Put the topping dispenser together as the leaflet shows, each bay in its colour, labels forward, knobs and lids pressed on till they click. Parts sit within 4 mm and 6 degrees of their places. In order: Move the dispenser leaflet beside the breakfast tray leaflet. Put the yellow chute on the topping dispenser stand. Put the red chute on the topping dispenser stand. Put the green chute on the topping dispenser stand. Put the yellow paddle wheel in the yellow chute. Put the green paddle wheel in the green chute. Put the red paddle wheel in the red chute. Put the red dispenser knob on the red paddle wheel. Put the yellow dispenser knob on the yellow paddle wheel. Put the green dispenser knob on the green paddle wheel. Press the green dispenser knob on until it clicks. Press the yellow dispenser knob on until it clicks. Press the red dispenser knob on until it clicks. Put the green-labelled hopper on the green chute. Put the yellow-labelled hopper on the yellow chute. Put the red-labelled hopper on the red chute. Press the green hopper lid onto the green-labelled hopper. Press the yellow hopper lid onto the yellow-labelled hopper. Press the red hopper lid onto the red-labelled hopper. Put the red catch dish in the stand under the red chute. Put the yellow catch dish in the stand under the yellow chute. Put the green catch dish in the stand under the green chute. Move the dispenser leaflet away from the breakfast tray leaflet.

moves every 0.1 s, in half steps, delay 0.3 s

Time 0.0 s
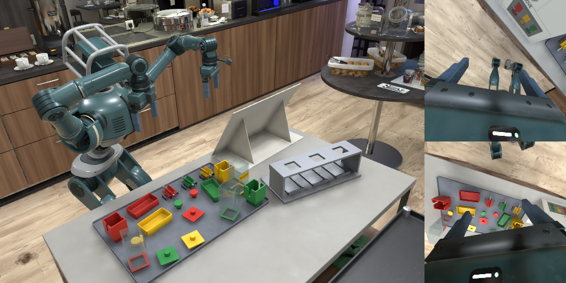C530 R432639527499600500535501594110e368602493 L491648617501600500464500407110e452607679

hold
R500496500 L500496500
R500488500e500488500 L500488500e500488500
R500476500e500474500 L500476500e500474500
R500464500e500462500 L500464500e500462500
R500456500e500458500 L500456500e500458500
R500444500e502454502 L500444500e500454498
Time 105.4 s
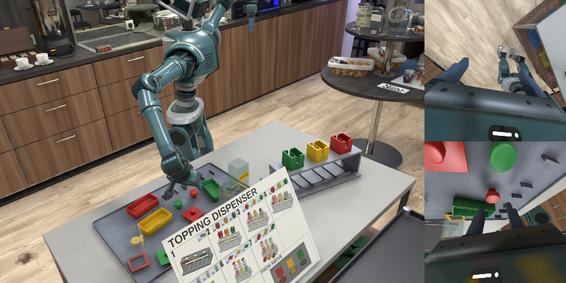C530 R472695505521581554407500535045e437607531 L548603720501600500481500402110e513577781

R500534498
R500522500
R500514500
hold
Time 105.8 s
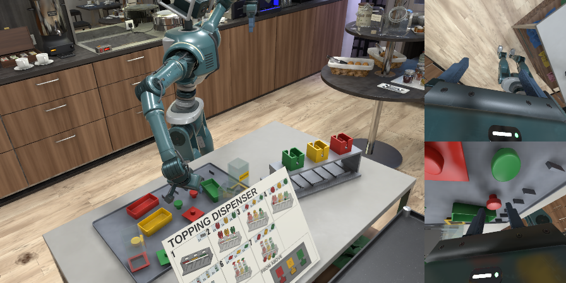C530 R473700504521581554407500536045e440609530 L548603720501600500481500402110e513577781

hold
hold
R500500500500500500460
R500500500500500500460
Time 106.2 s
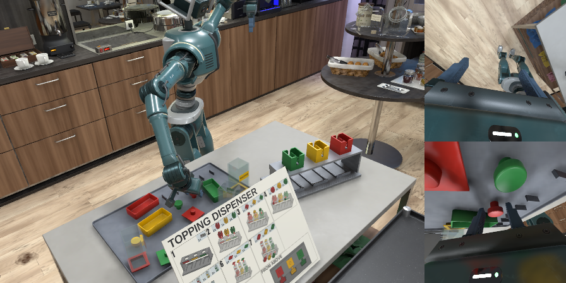C530 R473704505521581554407500535045e443610529 L548603720501600500481500402110e513577781

R500500500502500500460
hold
R500500500500500500500
hold
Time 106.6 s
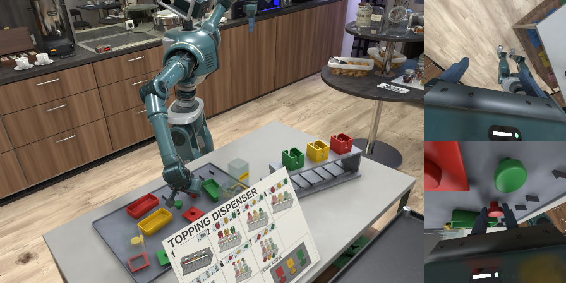C530 R473704504521581554407500536031e443610529 L548603720501600500481500402110e513577781

hold
hold
R500476500
R500452502e457484511
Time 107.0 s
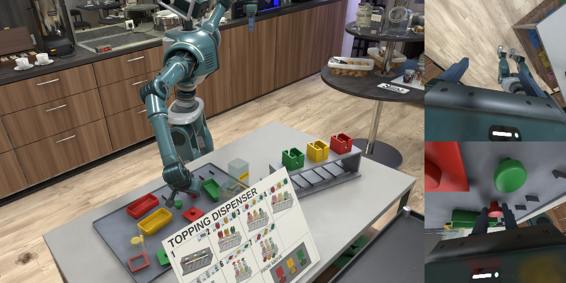C530 R473704504521581555407500536030e444610529 L548603720501600500481500402110e513577781

R505434507498498502500e444476521
R514432516494498503500
R528434531489494505500
R542444545485490506500
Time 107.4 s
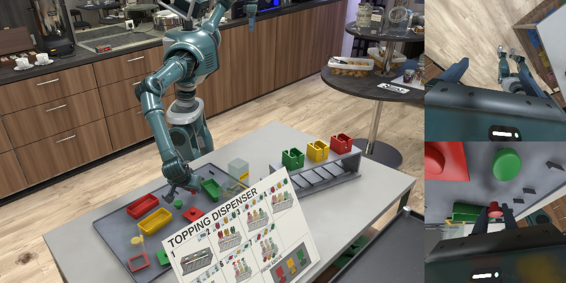C530 R473698505521581554406500535030e439609530 L548603720501600500481500402110e513577781

R560462563477486507500
R576480579469484508500e480474515
R584490588465482508500e499482504
R586494590467482508500e517494492
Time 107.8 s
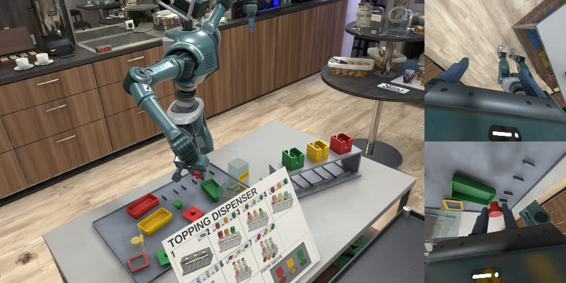C530 R479685512515587547405500530030e428602535 L548603720501600500481500402110e513577780

R586496590467482506500e534508482
R588494588465482506500
R588494588464482504500
R589494586464484503500
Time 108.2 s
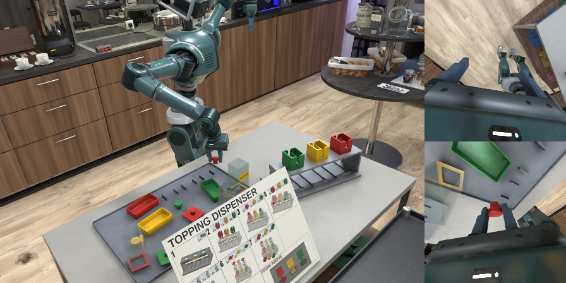C530 R496683530504597525402500518030e427597536 L548603720501600500481500402110e513576781

R596494577462484503500
R605492563462482501500
R616490544462480499500
R624488525460480499500
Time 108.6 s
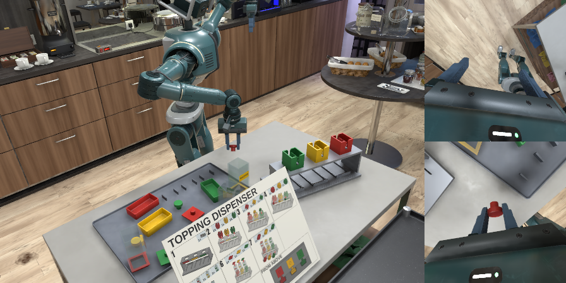C530 R514681548500600499400500505030e441604530 L548603720501600500481500402110e513576781

R630488506459482497500
R632490493461482497500e631538534
R631490485463482495500
R631488482463480493500
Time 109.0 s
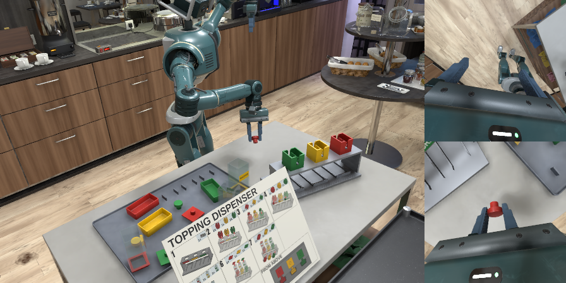C530 R538679556503596471400500491030e471621528 L548603720501600500481500402110e513576781

R631488482463480493500
R633488481465480492500
R633488481465480490500
R627488482464480488500e575486555
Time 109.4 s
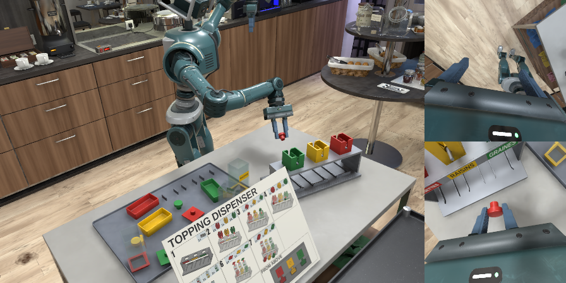C530 R565677554512584448402500478030e496627536 L548603720501600500481500402110e513577781

R615488484468482490500e567476552
R599488484475486491500e554480548
R572498479483490492500
R547506472489492495500
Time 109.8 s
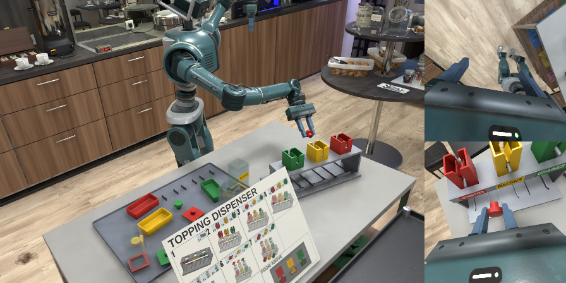C530 R592674551525567431406500466030e513627548 L548603720501600500481500402110e513576781

R525510473e507492507
R512508480e506486503
R505504489
R501504494
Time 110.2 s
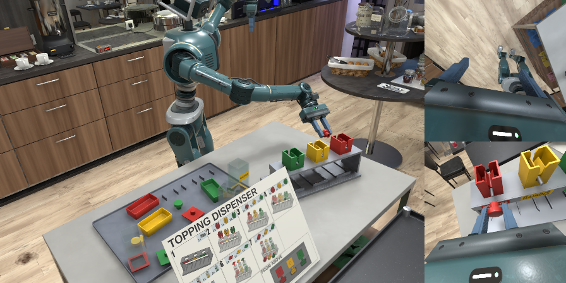C530 R606673547532558425408500460030e522625556 L548603720501600500481500402110e513577780

hold
R500502498
hold
hold
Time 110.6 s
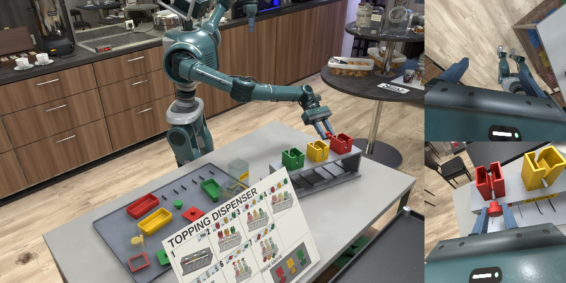C530 R607674545533558425408500460030e523623556 L548603720501600500481500402110e513577780

hold
R503502492498500500500
R506502483
R506502481
R506500483
R505500489
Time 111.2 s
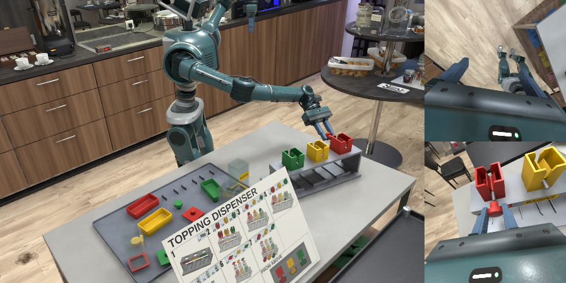C530 R607675544532558425408499460030e523623556 L548603720501600500481500402110e513577780

hold
R500500500
hold
hold
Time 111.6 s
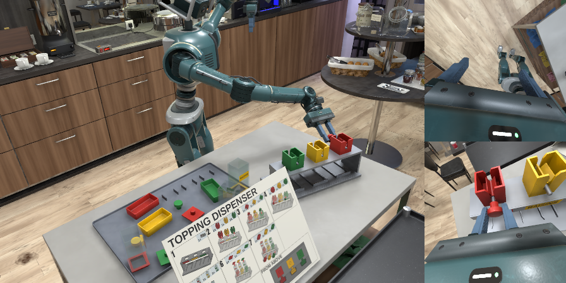C530 R609675541532558425408499460030e523624556 L548603720501600500481500402110e513577780

R501500496
R505498491
R505498489
R503500494
R500500500
R499500504
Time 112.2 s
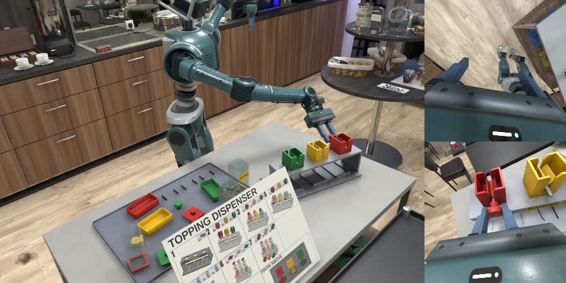C530 R609675540532558425408499460030e523624556 L548603720501600500481500402110e513577780

R499500504
hold
hold
R500500500500500500514
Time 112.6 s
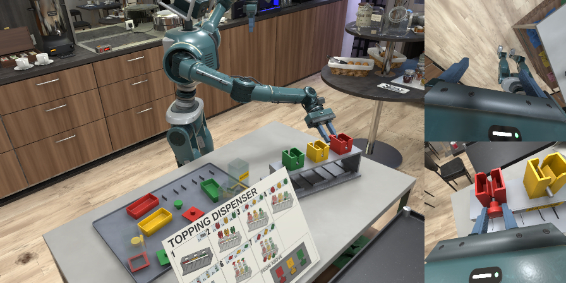C530 R609675540532558425408499460030e523624557 L548603720501600500481500402110e513577780

hold
hold
hold
R498498502
R494484517
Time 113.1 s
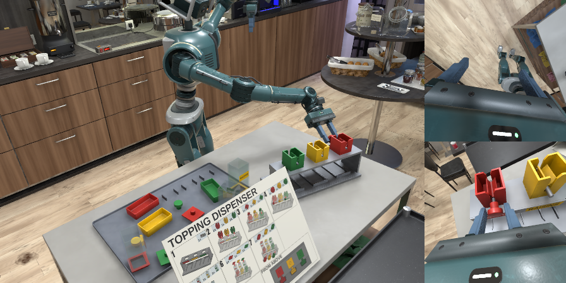C530 R609675540532558425408499460042e523624557 L548603720501600500481500402110e513577780

R488466530
R486438530
R480420519502504500500
R449432494510518503500
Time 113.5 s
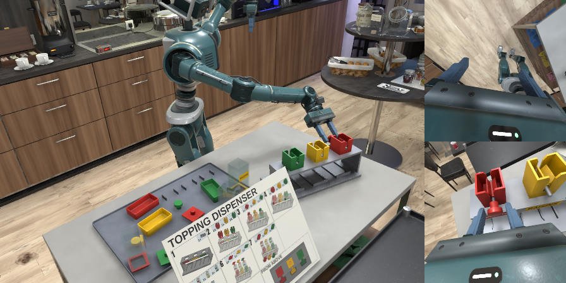C530 R609674541532558425408499460044e523623556 L548603720501600500481500402110e513577780

R410460471521534505500
R382488456527544507500
R371506456529548506500
R369516456531550504500
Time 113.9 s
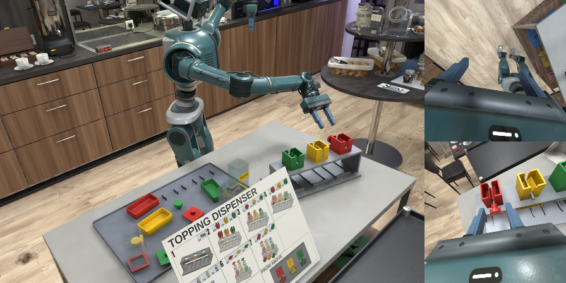C530 R603660545529560425407500464044e520617552 L548603720501600500481500402110e513577780

R369516456531552502500e421498447
R370516458530550500500
R370516460530550496500
R372516460529550492500
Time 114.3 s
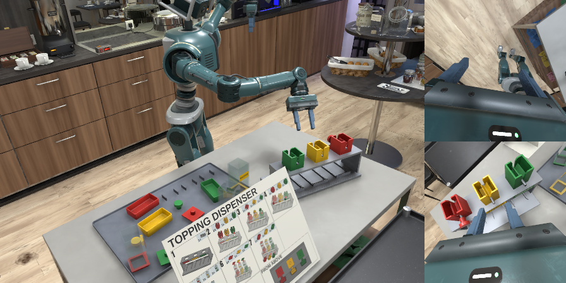C530 R578659535503575434400501495044e507616541 L548603720501600500481500402110e513577780

R374514459529552490500
R376512459529552488500
R378512459529550486500
R380512461526548483500
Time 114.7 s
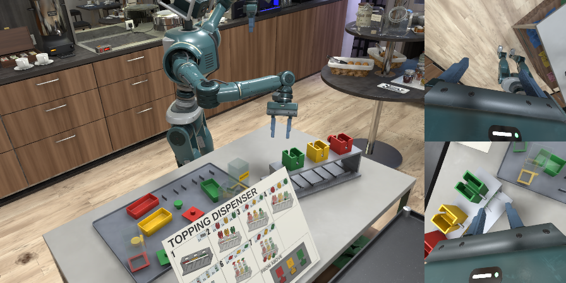C530 R552662527486587453405500530044e487616531 L548603720501600500481500402110e513577781

R380510461524548481500
R382508458522548479500
R384510458519550477503e373468530
R386510458517550476500e380474541
